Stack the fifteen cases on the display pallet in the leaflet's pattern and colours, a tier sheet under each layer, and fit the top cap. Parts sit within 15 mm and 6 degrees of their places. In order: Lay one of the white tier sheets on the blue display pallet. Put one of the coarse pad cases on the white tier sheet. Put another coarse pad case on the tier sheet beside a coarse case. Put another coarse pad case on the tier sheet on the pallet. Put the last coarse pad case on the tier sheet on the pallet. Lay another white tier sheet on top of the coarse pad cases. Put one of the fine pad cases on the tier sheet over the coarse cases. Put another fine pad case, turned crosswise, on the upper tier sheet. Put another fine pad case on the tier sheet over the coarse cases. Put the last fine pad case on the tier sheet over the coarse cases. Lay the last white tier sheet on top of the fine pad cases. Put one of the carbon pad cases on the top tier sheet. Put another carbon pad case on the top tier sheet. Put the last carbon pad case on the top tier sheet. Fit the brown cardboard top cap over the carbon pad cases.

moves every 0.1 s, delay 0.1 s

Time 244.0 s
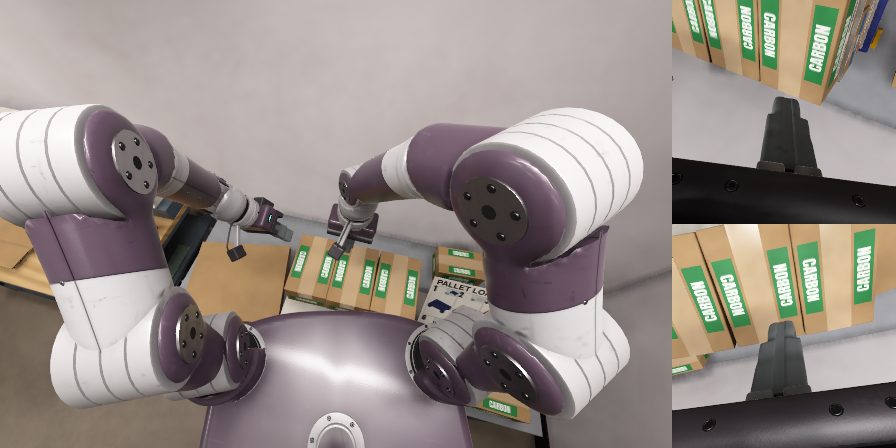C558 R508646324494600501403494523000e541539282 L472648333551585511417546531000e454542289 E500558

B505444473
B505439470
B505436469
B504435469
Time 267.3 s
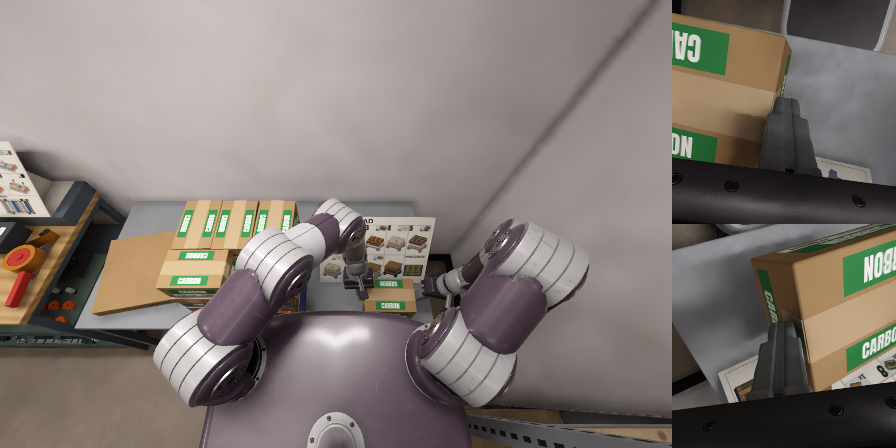C558 R565733323455589502411455503000e581611311 L519733323515596474401515498000e496609321 E500558

R463452498 L473451501
R463452498 L473451501
R463452498 L473451500499501500500
R463452498 L472450500
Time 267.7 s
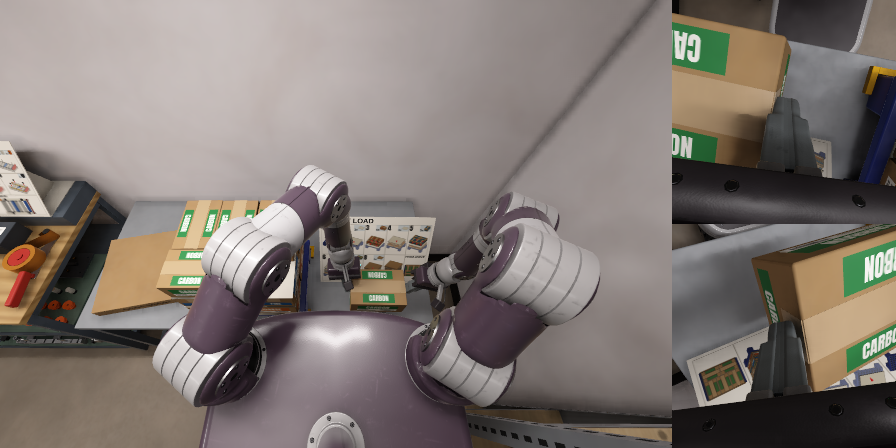C558 R552712323456590502410456503000e570590309 L506712324514596475401514499000e487587322 E500558

R463452498 L473451500499500500500
R463451499 L473451500
R463451499 L473451501499500500500
R463452499 L472451500
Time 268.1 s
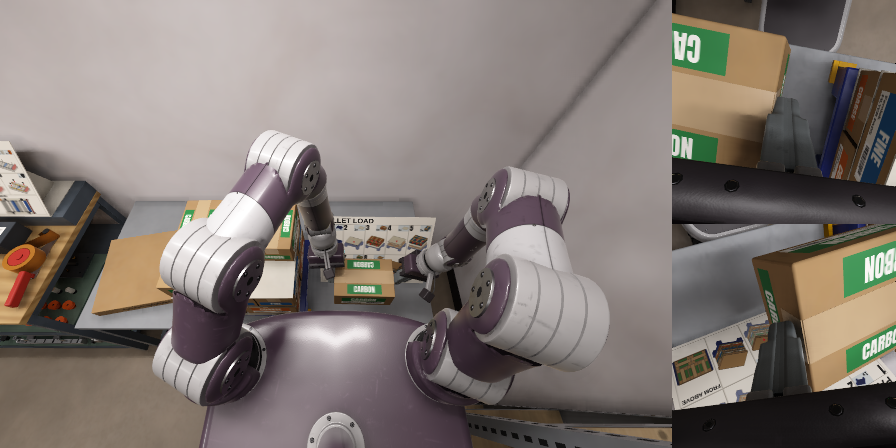C558 R539692323456590502410456503000e558571304 L493691324512596475401512499000e476568318 E500558

R463452499500499504500 L473451500
R463451500 L473451500499500500500
R462451500 L472452500
R460453499 L470454500
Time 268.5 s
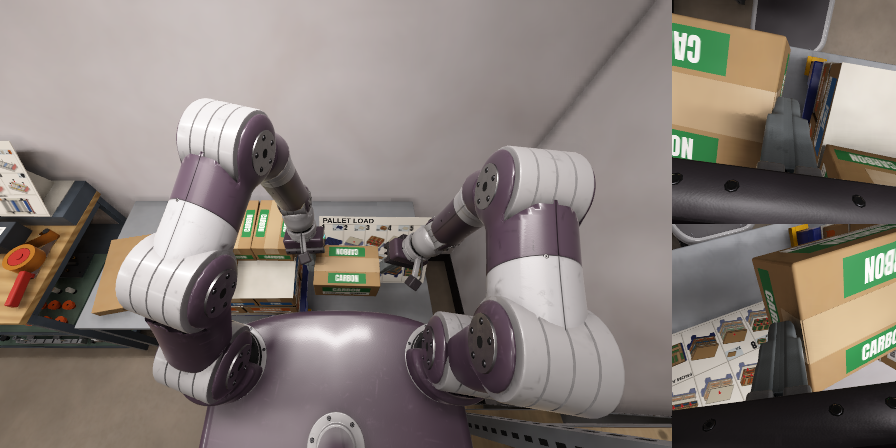C558 R526671323456590502410456503000e548554293 L480670325510596475401511500000e464551307 E500558

R454461499 L464461500498500500500
R448471500e490491489 L458471499e476482486
R442482501500499504500 L452483499499499500500
R439491501 L449493500499499501500
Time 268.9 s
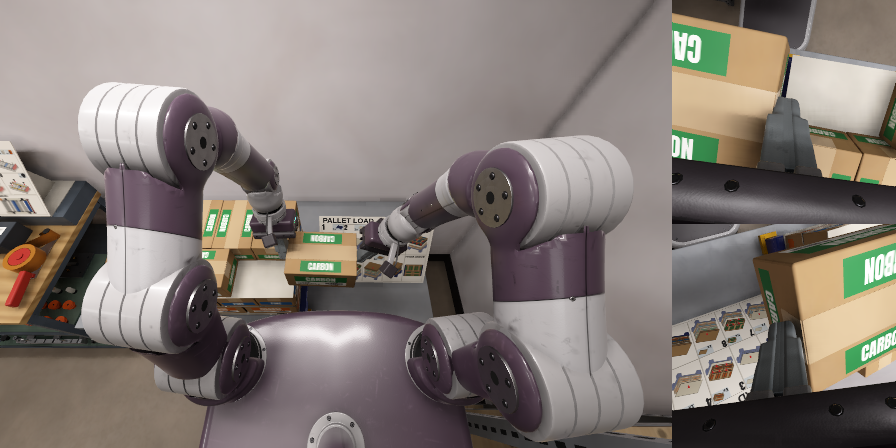C558 R508658324456590502410456503000e540548287 L462656325509596475400509500000e453544301 E500558

R443496500 L453498500499500501500
R449497501 L459500499
R454498501 L464501499500500500500
R458502500 L468504498
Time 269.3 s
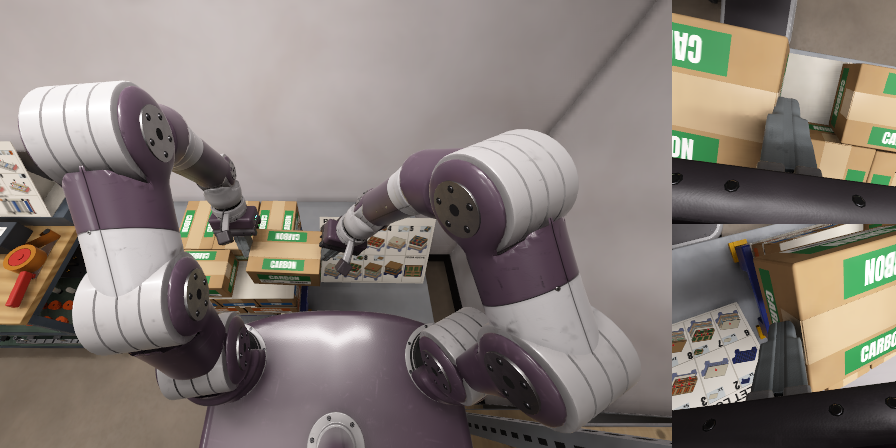C558 R487657324456590501410456502000e531549289 L441656325507596474400507501000e444545300 E500558

R466511499e476509516 L475513498499500500500e490503502
R474520500 L483523498
R484528501 L493532498
R492532501 L501535497500499499500
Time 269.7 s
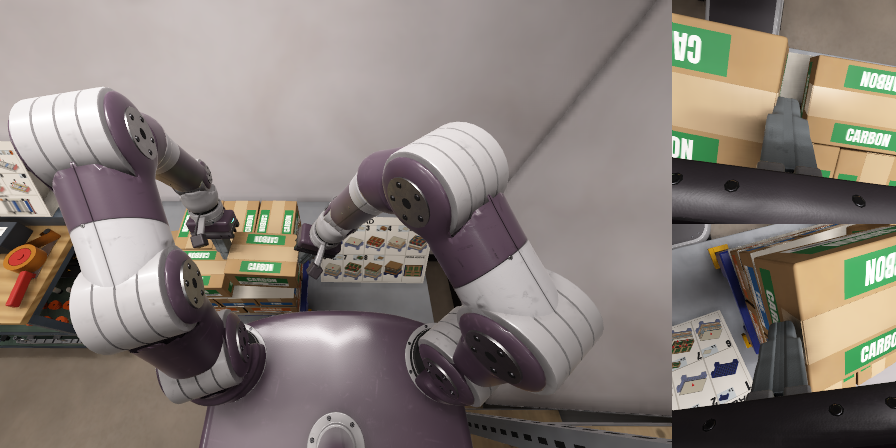C558 R477663324456590502410456502000e524552295 L430661326506596474400506501000e439549304 E500558

R496534500 L506536497
R497533500 L506535497
R496526501 L506528498
R496518501 L505520498
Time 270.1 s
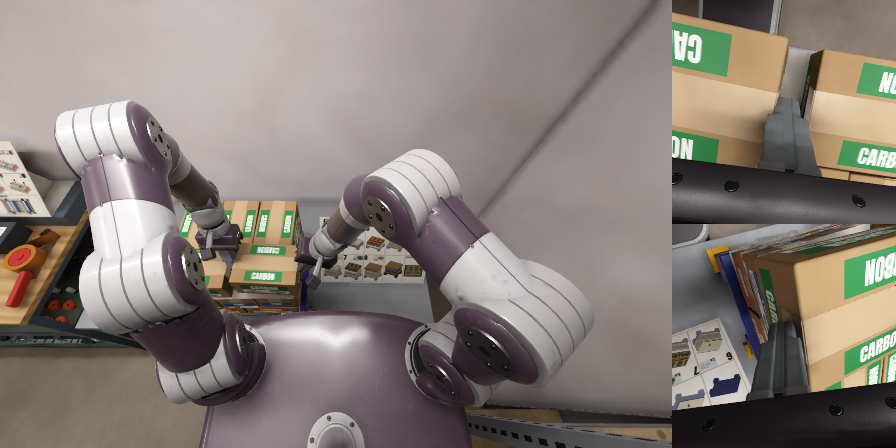C558 R475680324455589501411455502000e520568299 L429679326505596473400506500000e435561314 E500558

R496508500 L505511497
hold
hold
hold
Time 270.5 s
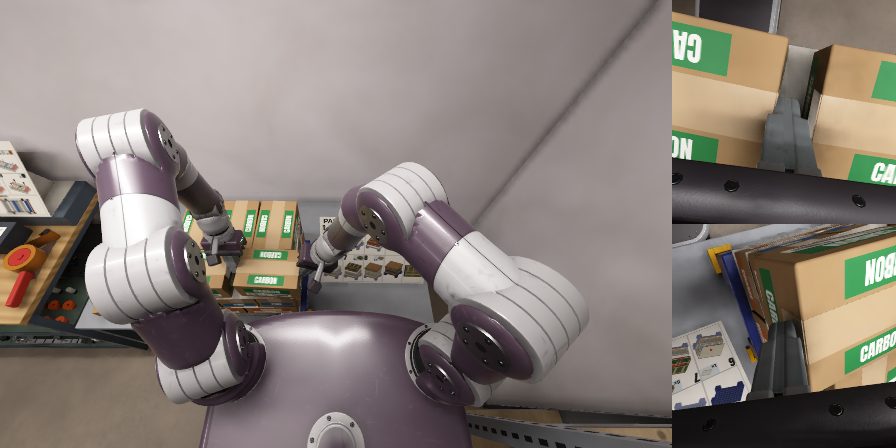C558 R476684324455589501411455502000e520570299 L429683326505596474400506500000e435563316 E500558

hold
hold
R495499504500497502500 L505501496500497499500
R496500506500495502500 L505504495500495499500
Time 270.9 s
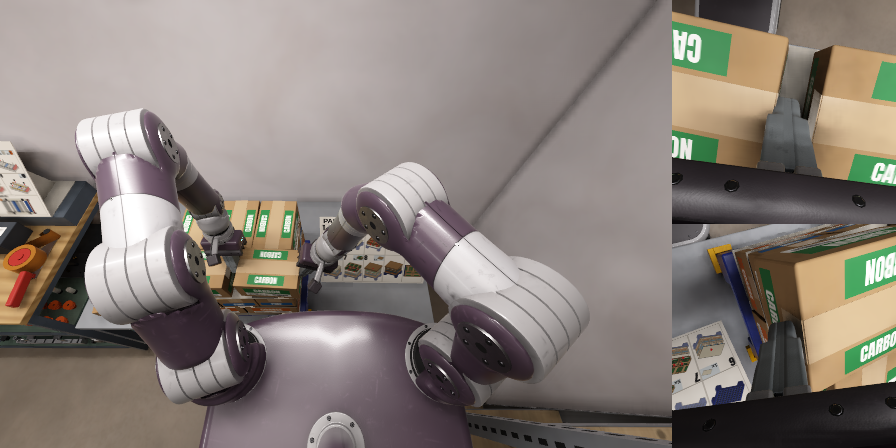C558 R476684324455589501411455501000e519570300 L429683326505596474400505499000e434563316 E500558

R496502504 L505506496
R495503501 L505506497
R496501500 L502503497500499498500
R498498500 L499500497
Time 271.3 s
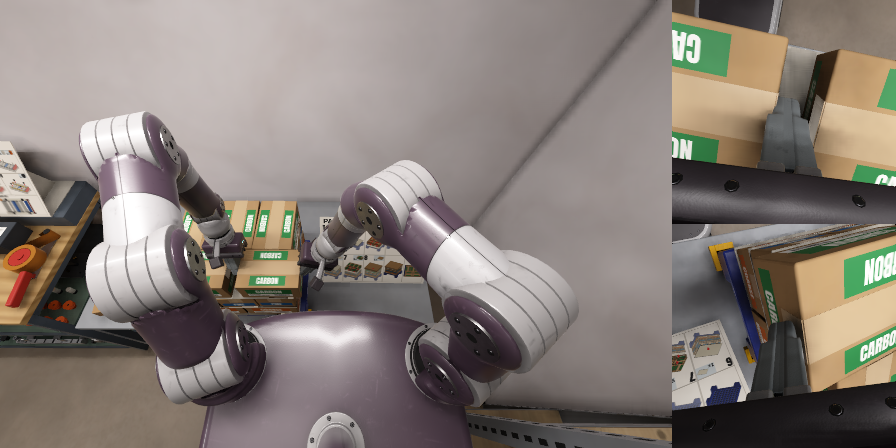C558 R476686325455589499411455499000e519572302 L429685325506596474400505496000e433565317 E500558

R500497500 L497499497
R501498500 L496497497
R502500500 L497490498
R502502499 L500482499
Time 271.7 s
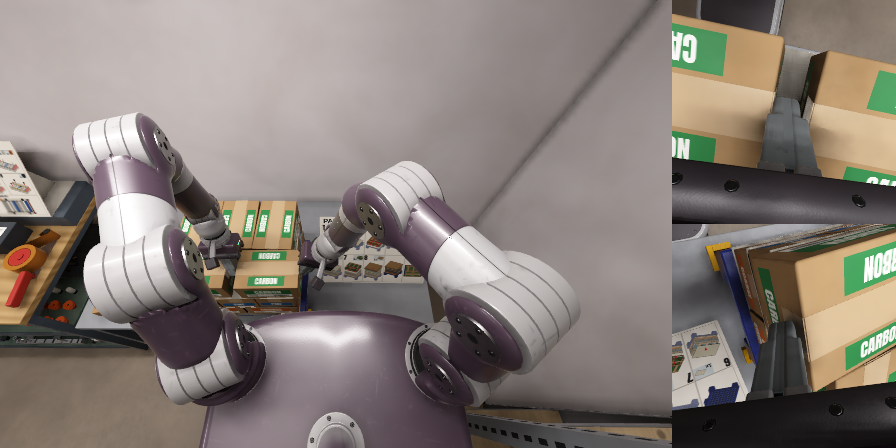C558 R476686326454589499411454498000e520572302 L427684325507596474400507496000e432564316 E500558

R502504499 L501477499
R501504499 L500476498
R496502499 L496481499
R490500499 L491488499
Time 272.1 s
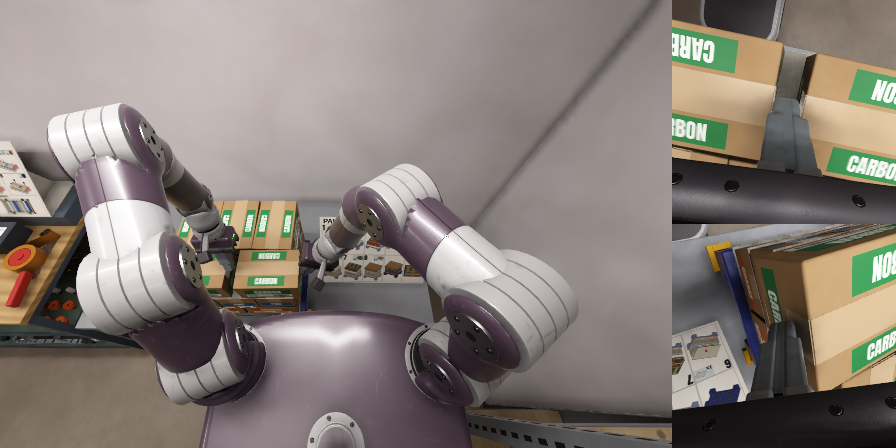C558 R475688326453588499412453498000e519574303 L426675325508596475400507496000e433557311 E500558

R488499499 L488491500
R487499499 L488492500
R488499499 L489492499
R491499499 L491492499
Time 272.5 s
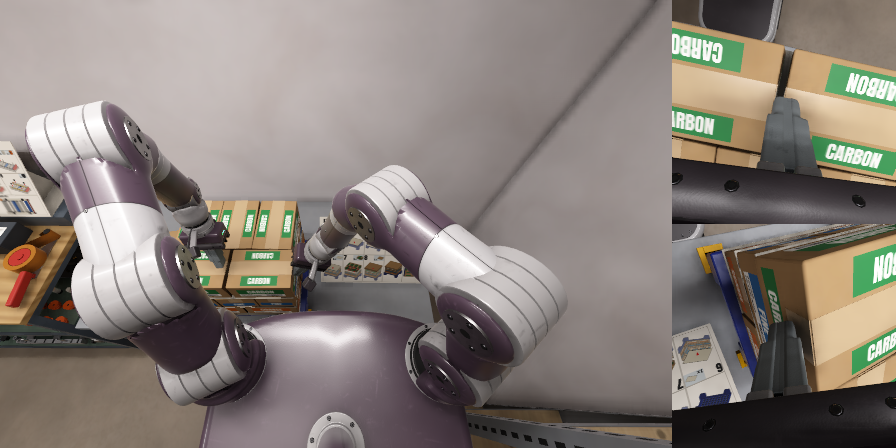C558 R469688326454589499411454498000e516575302 L421671325508596475400507496000e431556308 E500558

R498498499 L495494498
R503495499
R504487499 L501500499
R503478499 L501500499
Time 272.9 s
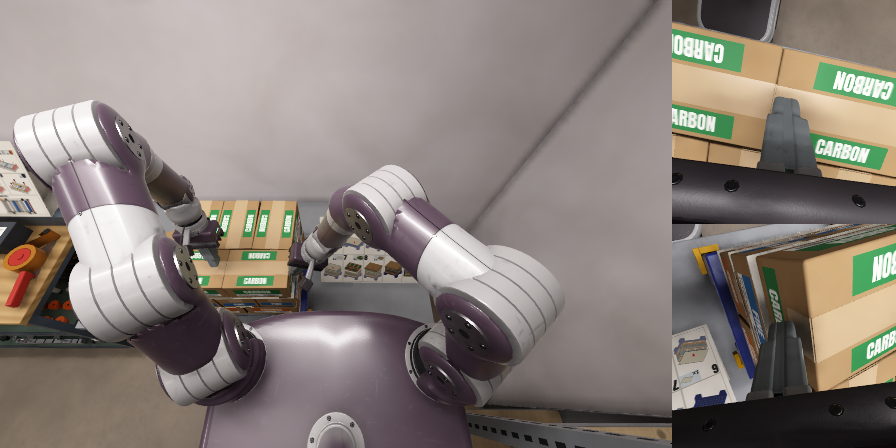C558 R469685326453588500412453498000e516573302 L419670325508596474400507496000e430555308 E500558

R502468499 L500497499
R501462499 L500495499
R501467499 L500494499
R501477499 L500494499
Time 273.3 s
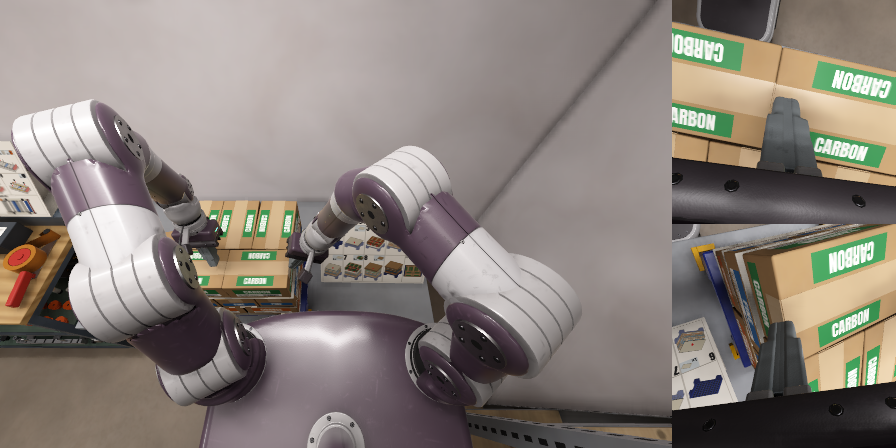C558 R470671326453588500412453498000e519561298 L419669325508596474400507496000e431554307 E500558

R501488499 L501496499
R501496499 L501498499
hold
hold
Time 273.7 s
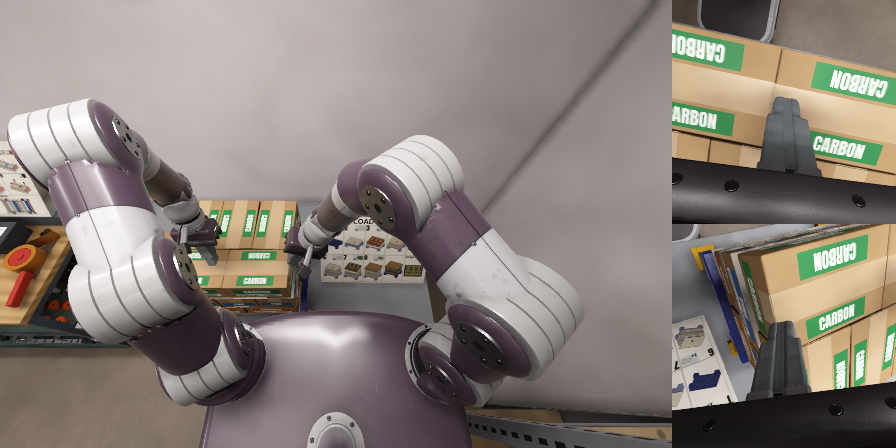C558 R469668326454589500411454498000e519559298 L418668325508596474400507496000e431554307 E500558

hold
hold
R503499498 L502498499
L503498499
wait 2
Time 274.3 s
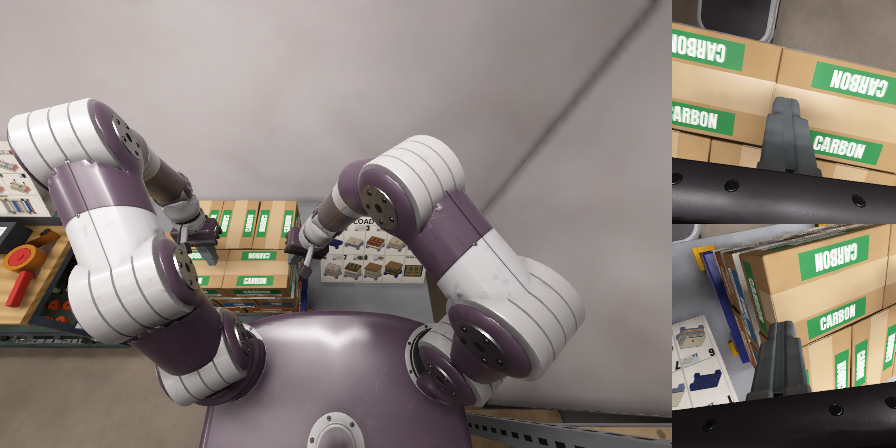C558 R470669325454589499411454498000e520559298 L419668325508596474400507496000e431554307 E500558

hold
B500501500
B501506502
B501512503
B502519505
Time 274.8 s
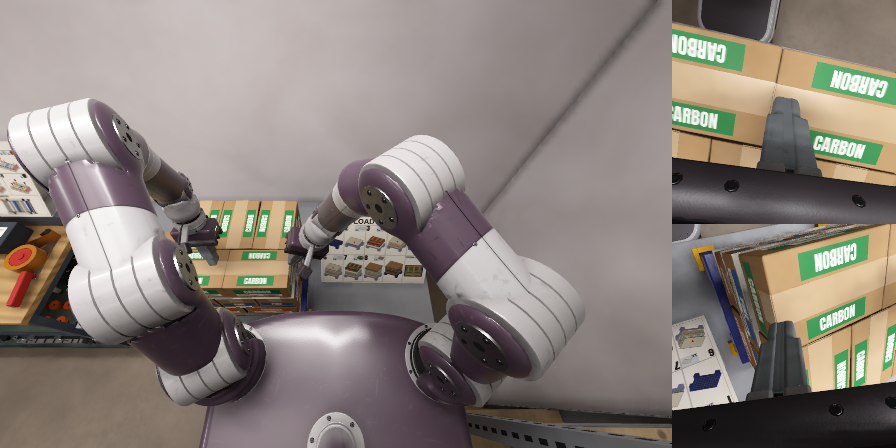C558 R469668326453588499412453498000e517559298 L418667325507596474400506496000e429554307 E500558

B503525507
B504531508
B504537509
B505543511
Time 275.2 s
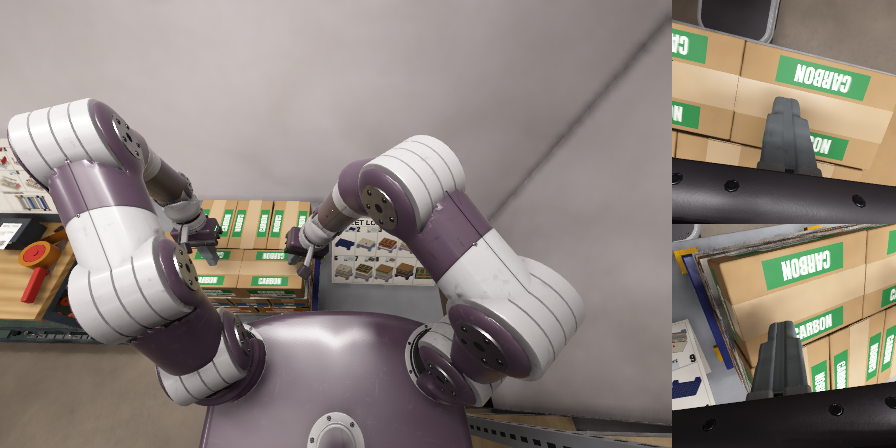C558 R470668326453588499412453498000e516559298 L419668325508596474400507496000e428554307 E500558

L499500498 B506548513
L499500498 B506552514
B506555514
B507559515
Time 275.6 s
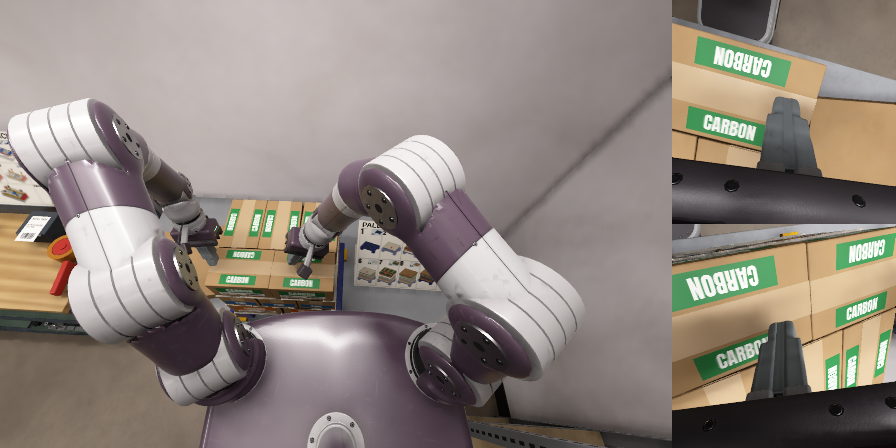C558 R470669325453589499412453498000e516559298 L419668325508596474400507496000e427554306 E500558

B507562516
B507565517
B507566517
B507567517
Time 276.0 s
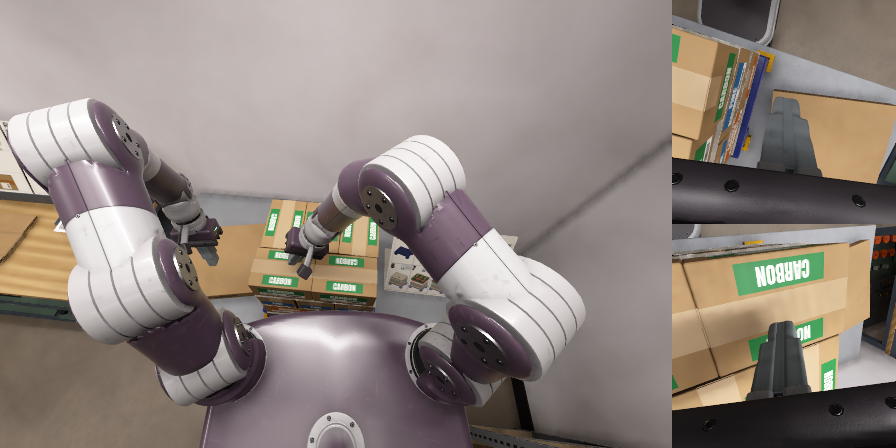C558 R470669325453589499411453498000e515559298 L419668325508596474400507496000e427554306 E500558

B507567518
B508567518
B508566517
B507565516
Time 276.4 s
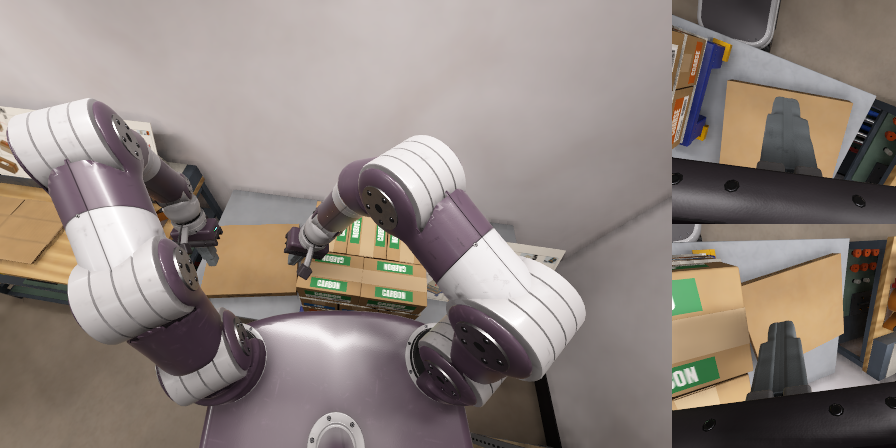C558 R470669325454589499411454498000e520559298 L419668325508596474400507496000e431554307 E500558

B506563516
R502499498 B506560516
B507556515
B506552514
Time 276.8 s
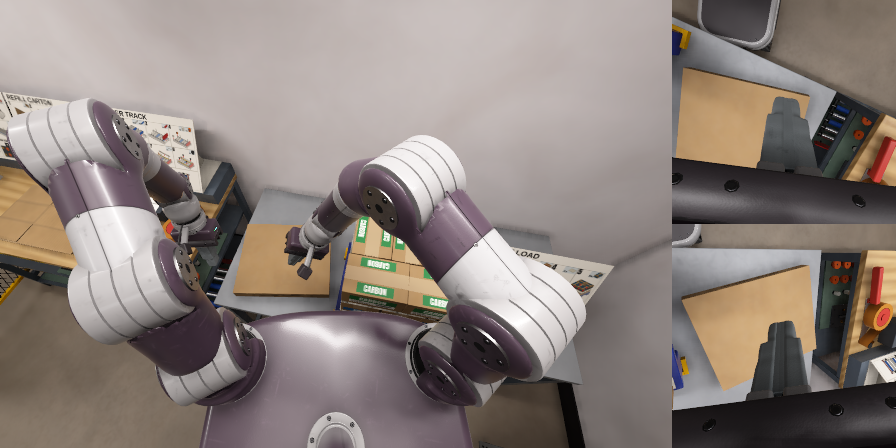C558 R470669325454589499411454498000e517558298 L419668324508596474400507496000e429554306 E500558

B505548512
B505543511
B505537510
B504532508
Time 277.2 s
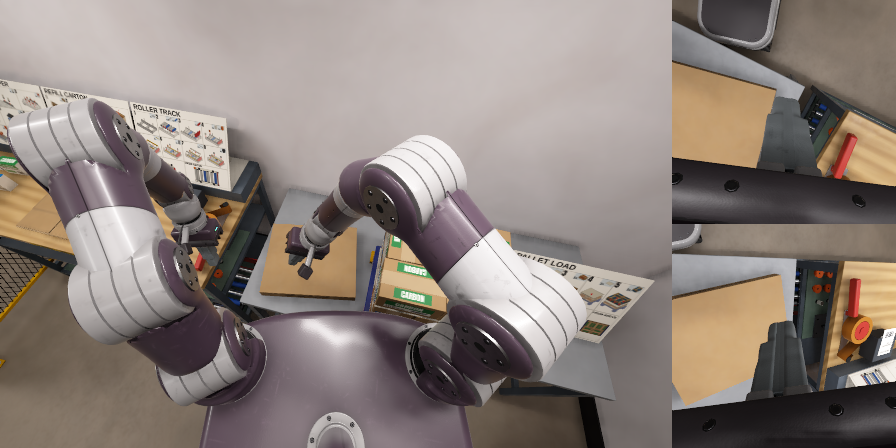C558 R471669325454589499411454498000e521558298 L419668325508596474400507496000e432554306 E500558

B503526507
B502519505
B502513503
B501507502
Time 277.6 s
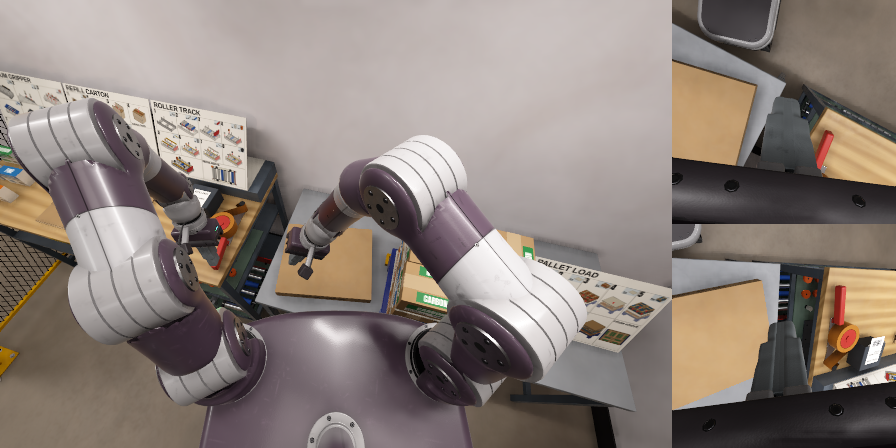C558 R471669325454589499411454498000e521558297 L420668324508596474400507496000e433554306 E500558

hold
hold
hold
hold
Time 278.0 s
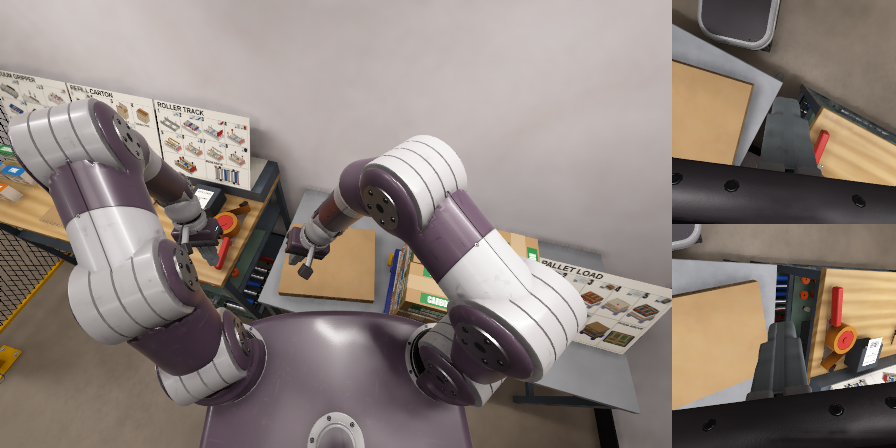C558 R470668325453589499411453498000e520559298 L419668325508596474400507496000e431554307 E500558

hold
R509502504500500498500 L503502504502500500500
R520505509500501496500 L507505510504501499500
R533509516500501494500 L511509518506501499500
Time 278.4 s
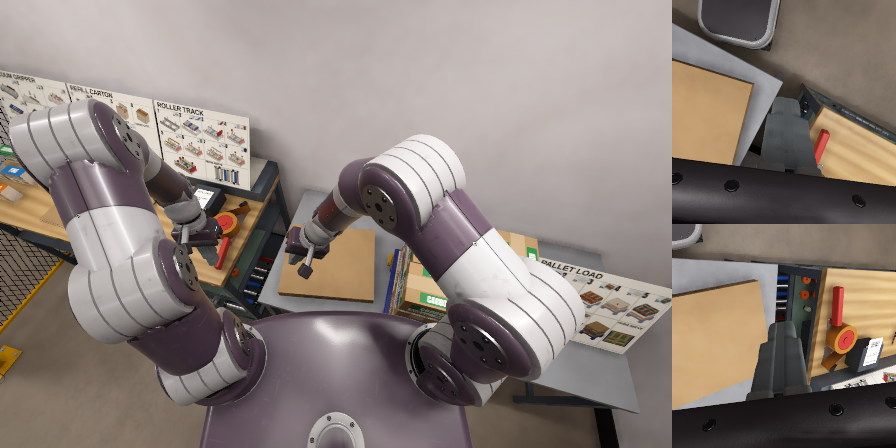C558 R472669326455589499411455498000e520559299 L419668326508597475400507496000e431554307 E500558

R542512522500501492500 L513513524508501499500
R547514525500502490500 L515515528509501498500
R550516526500502489500 L515516530511501498500
R551516525500502489500 L515516531511501498500
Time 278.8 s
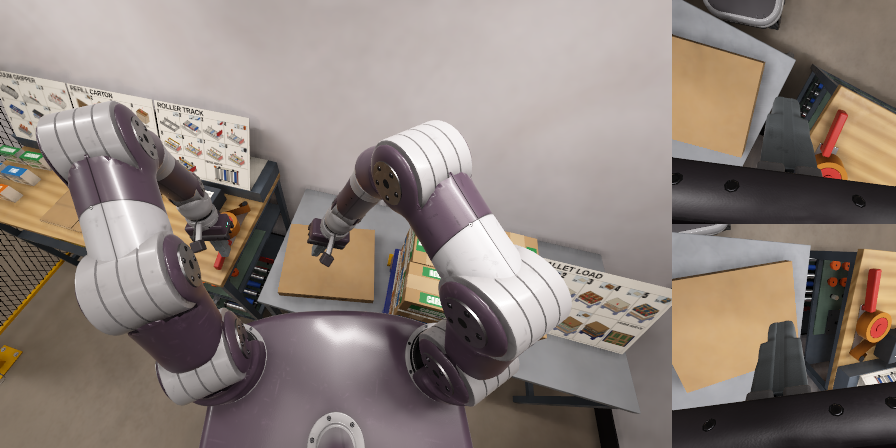C558 R490675337466594500406466501000e525560309 L425675337510599487400510499000e433559313 E500558

R551516525501502489500 L514516531511502497500
R551516526501502489500 L515516532511502497500
R551516526500502489500 L515516532511502498500
R551516526500502489500 L515515533511502498500
